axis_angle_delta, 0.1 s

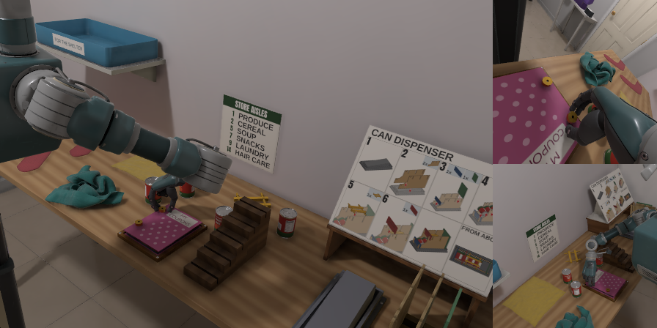R 425 17 44, 0 -1 -100, -58 82 -1, 27, tips 14 26 124, 23 68 125, 6 68 125, -10 40 66, -22 39 59. Base. Camera -226 -974 861, 63 62 -47, 73 -68 10

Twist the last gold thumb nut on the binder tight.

position: 0.0 0.2 0.0; rotation: 0.00 0.01 1.00 24.8; gripper: 2.4; thumb: 0.1 0.2 0.0; index: 0.1 0.0 0.0; middle: 0.0 -0.3 0.0; ring: 0.0 0.0 0.0; little: 0.0 0.0 0.0
base: 0.0 0.0 0.0
